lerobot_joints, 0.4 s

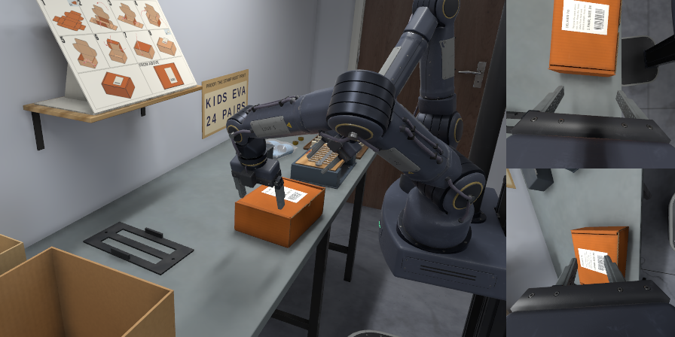R joints -66 28 -21 131 109 -38 28, 372 -44 183, 59 -13 -79, -78 16 -61, 50. L joints 40 43 53 96 -35 64 -77, 468 185 152, -7 -36 -93, -98 20 -1, 100. Torso joints 490. Base. Camera 183 1115 613, 29 -88 -37, -94 -33 3
{"right_j1.pos": -66.3, "right_j2.pos": 28.4, "right_j3.pos": -20.6, "right_j4.pos": 131.5, "right_j5.pos": 108.9, "right_j6.pos": -37.6, "right_j7.pos": 27.8, "right_grip.pos": 45, "left_j1.pos": 40.2, "left_j2.pos": 42.8, "left_j3.pos": 53.0, "left_j4.pos": 96.3, "left_j5.pos": -35.3, "left_j6.pos": 63.9, "left_j7.pos": -77.4, "left_grip.pos": 91, "t1.pos": 490.5, "forward.pos": 0.0, "left.pos": 0.0, "turn_left.pos": 0.0}

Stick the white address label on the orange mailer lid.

{"right_j1.pos": -61.3, "right_j2.pos": 10.0, "right_j3.pos": -19.9, "right_j4.pos": 136.3, "right_j5.pos": 119.4, "right_j6.pos": -43.5, "right_j7.pos": 6.7, "right_grip.pos": 45, "left_j1.pos": 45.7, "left_j2.pos": 36.7, "left_j3.pos": 54.6, "left_j4.pos": 95.9, "left_j5.pos": -33.3, "left_j6.pos": 68.8, "left_j7.pos": -82.6, "left_grip.pos": 91, "t1.pos": 490.6, "forward.pos": -0.1, "left.pos": -0.1, "turn_left.pos": 0.0}
